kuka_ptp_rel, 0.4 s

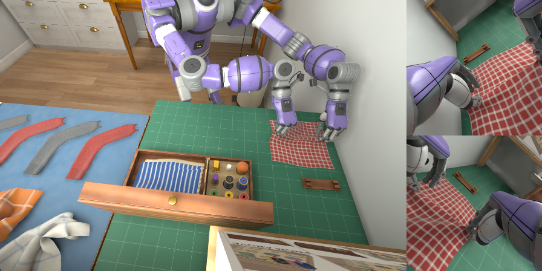R joints 112 0 -76 70 34 -90 78, 646 74 814, 3 -1 -100, 97 -24 3, 0, tips 14 38 122, 23 44 124, 4 43 123, -10 43 56. L joints 99 31 -44 65 59 -68 -6, 714 206 807, 2 -1 -100, -90 43 -2, 17, tips 15 -32 124, 24 -65 126, 6 -63 125, -10 -40 65. Torso joints 274. Base. Camera 920 -363 1379, -54 24 -81, 40 91 0

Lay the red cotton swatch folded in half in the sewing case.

L: PTP_REL {A1 -0.04, A2 -0.75, A3 -0.54, A4 -1.50, A5 -0.61, A6 -0.15, A7 0.08}
L: GRIP(29.1)
